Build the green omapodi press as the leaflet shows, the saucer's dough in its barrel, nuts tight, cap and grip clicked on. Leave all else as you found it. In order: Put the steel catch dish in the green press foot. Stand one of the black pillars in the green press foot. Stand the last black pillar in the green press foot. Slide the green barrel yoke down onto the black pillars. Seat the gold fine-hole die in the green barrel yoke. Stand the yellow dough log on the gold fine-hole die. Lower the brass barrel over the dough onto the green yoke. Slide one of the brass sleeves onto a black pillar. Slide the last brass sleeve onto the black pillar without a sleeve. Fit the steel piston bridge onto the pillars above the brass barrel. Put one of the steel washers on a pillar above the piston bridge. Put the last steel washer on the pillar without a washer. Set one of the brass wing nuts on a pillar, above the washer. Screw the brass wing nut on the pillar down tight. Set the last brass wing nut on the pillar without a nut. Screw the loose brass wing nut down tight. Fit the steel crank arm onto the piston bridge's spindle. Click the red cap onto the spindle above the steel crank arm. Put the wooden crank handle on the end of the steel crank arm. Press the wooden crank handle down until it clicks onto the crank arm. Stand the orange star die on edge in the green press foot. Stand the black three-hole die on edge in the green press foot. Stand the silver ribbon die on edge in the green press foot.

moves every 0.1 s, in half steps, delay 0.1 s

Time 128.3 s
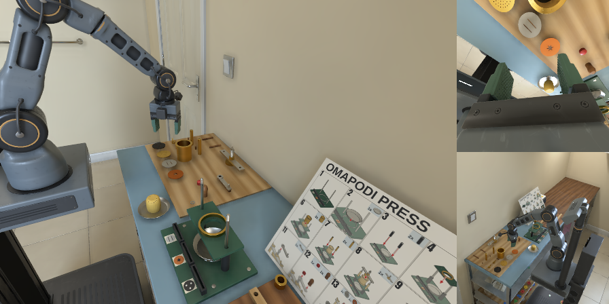C529 R444596463498600503600502491070e392496420

R455578591496486498500
R470602563498490498500
R484616538
R494604517
R501580506
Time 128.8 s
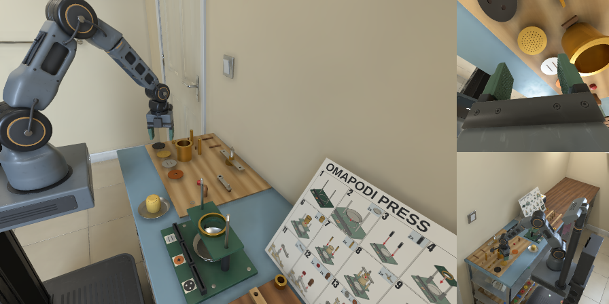C529 R434618483499600499600501502070e398507438

R502544500
hold
hold
R500500500
hold
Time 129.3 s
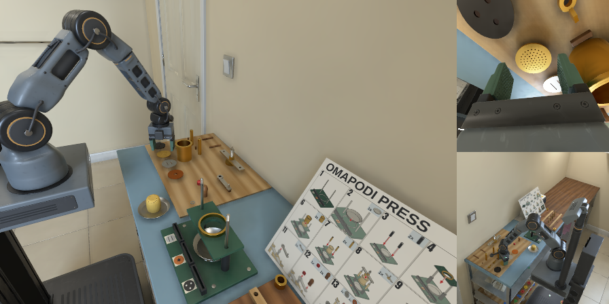C529 R434628484499600500600501502070e402512443

hold
R500512496
R501524494
R502530496
R502526498500500500480
R500516500
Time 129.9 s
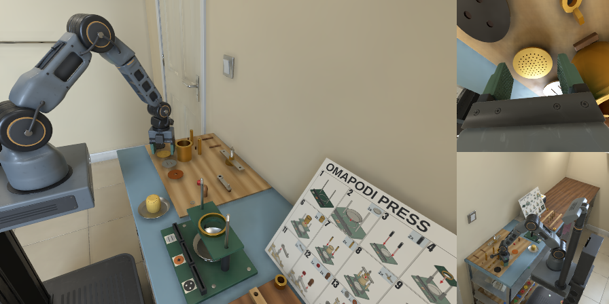C529 R434632483499600500600501502070e403514444

R500506500
hold
hold
hold
R500494500
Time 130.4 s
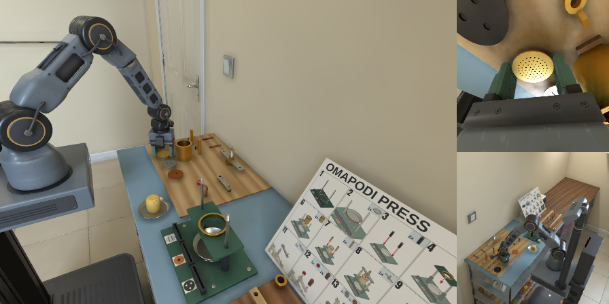C529 R434635483499600500600501502059e404516445

R500466500
R502432498
R507400487500502500500
R515388470500508500500
R528398443500516500500
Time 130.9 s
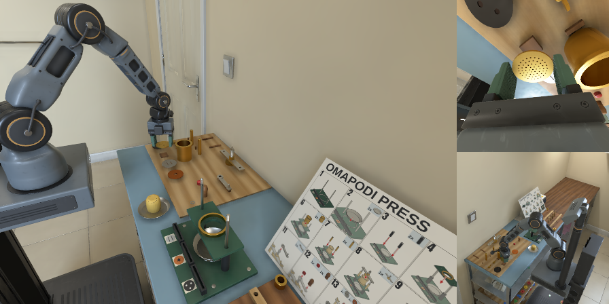C529 R435619481500600500600500501059e400508439

R542420415498524500500
R554442396498530502500
R557460388498532500500
R559470384500534500500
R559474384500536500500
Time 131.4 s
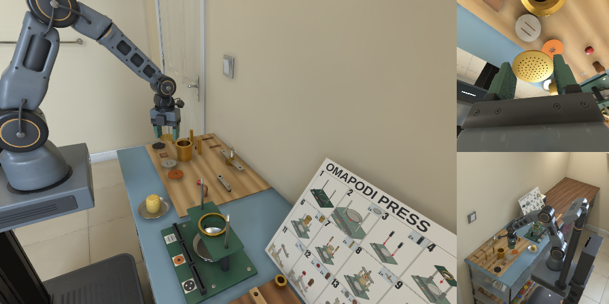C529 R447602458499600500597501477059e395498421

R561472383498536500500
R560472381498536500500
R560472381498536500500
R560472381498536500500
R560472381498536498500
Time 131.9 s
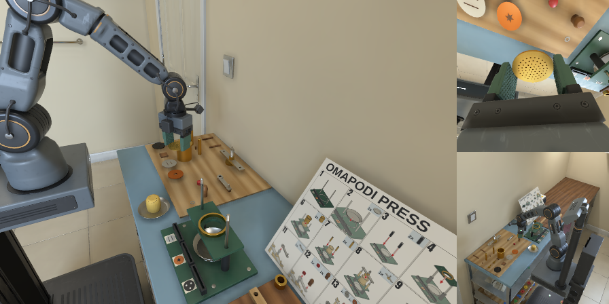C529 R462595428499600501585502448059e397496409

R560472381498534498500
R560472381500532500500
R561472383500530500500
R561474383498528500500
R559474384498526500500
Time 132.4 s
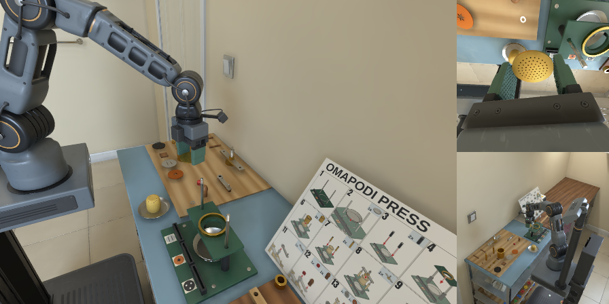C529 R478587399499600501567502425059e403498400

R561478383498526500500
R559488384500524498500
R552524398500520498500
R542566417500514500500
R525604451498508500500
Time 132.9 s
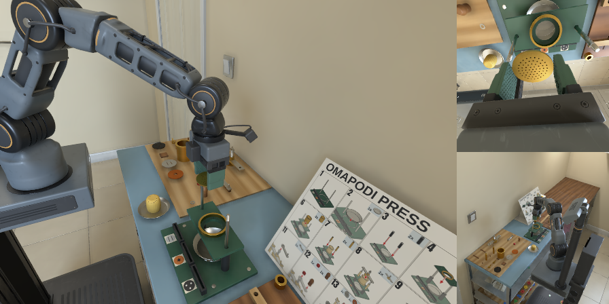C529 R493586371499600501550502413059e414506389

R512620479
R502604498
R500578502
R500542502
R498516502
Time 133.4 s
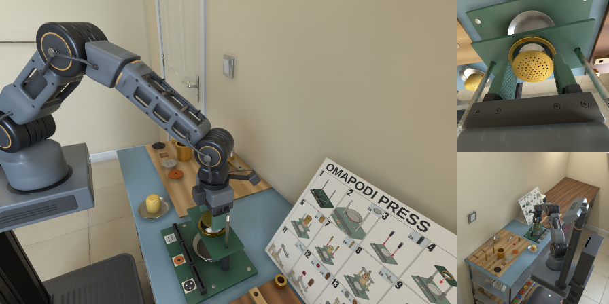C529 R495611366499600501548501412059e425517384

hold
R500500500
R502500500
R500508500
R500516500502502498510
R500514500502502498509
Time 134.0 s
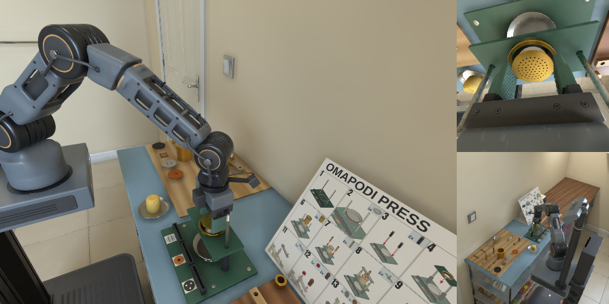C529 R495612366499600501548501412059e426518384

R500506500500500500500
hold
hold
hold
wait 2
R500470500
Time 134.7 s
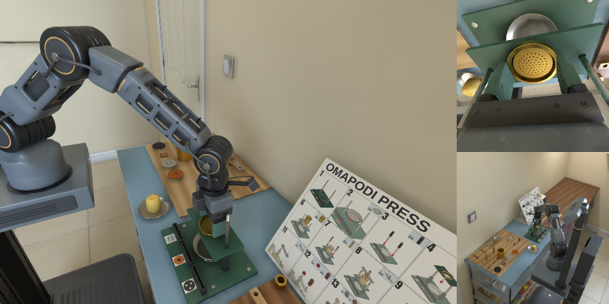C529 R495614366500600501548501412068e426519384

R500436500
R498404500
R496392502500500500492
R481394514
R459412530500498500500
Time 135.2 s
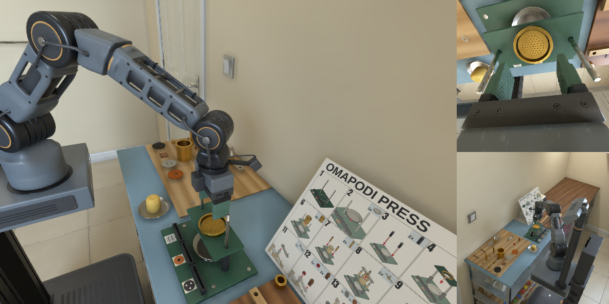C529 R495597367500600501548501412068e420512385

R434466547500494502500
R421520558500492502500
R416558563500492502500
R416566563500492500500
R418566561500492500500
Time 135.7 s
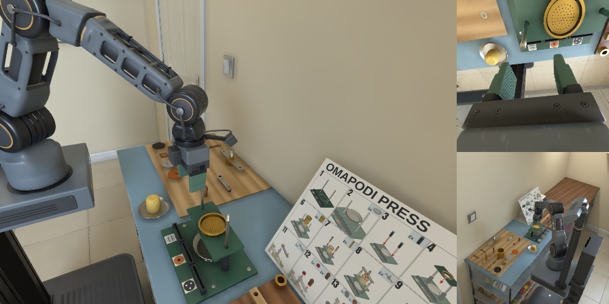C529 R478592378500600501552501414060e406500392

R418566561500490500500
R418566561500488502500
R417566559500486502500
R419566558500486502500
R425564556502486500500
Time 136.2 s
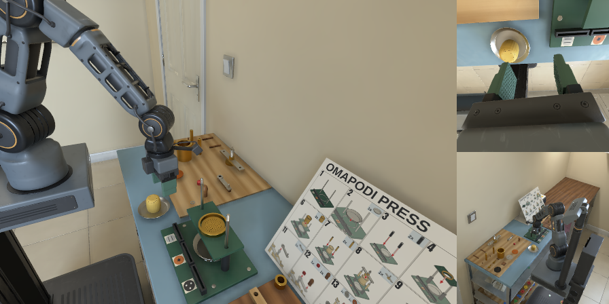C529 R456609394499600500560500420060e400497397

R448562539502488500500
R470556521
R491536507
hold
hold
